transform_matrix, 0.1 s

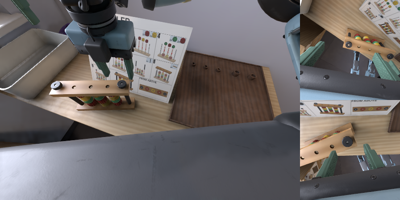R 409 64 984, 0 0 -100, -23 -97 0, 60. L 498 295 1085, -9 0 -100, 0 -100 0, 110. Base. Head -6 63. Camera 204 -6 1202, 45 -4 -89, -10 -100 0
right matrix: 0.974 -0.225 -0.001 0.409 -0.225 -0.974 0.004 0.064 -0.002 -0.004 -1.000 0.984; gripper: 0.060
left matrix: 0.996 0.001 -0.088 0.498 0.001 -1.000 0.000 0.295 -0.088 -0.001 -0.996 1.085; gripper: 0.110
base: 0.000 0.000 0.000
head: -0.097 1.098

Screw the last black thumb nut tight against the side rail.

right matrix: 0.974 -0.225 -0.002 0.393 -0.225 -0.974 0.003 0.049 -0.003 -0.002 -1.000 1.021
left matrix: 0.996 0.001 -0.088 0.498 0.001 -1.000 0.001 0.295 -0.088 -0.001 -0.996 1.085
